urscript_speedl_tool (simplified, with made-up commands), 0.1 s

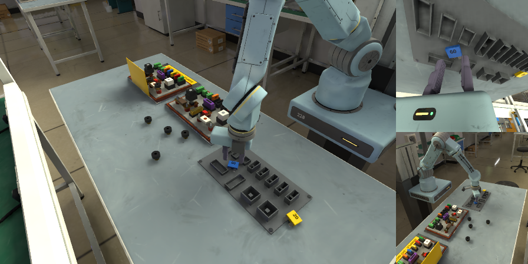R 86 489 450, -1 100 -1, 95 0 -32, 33. Base. Camera 533, -4 65 76, 100 6 0

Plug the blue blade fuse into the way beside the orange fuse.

speedl(in_tool([0.005, -0.004, 0.037, -0.01, 0.06, 0.01]), a=5)
rq_move(138)
set_base([0.000, 0.000, 0.00])
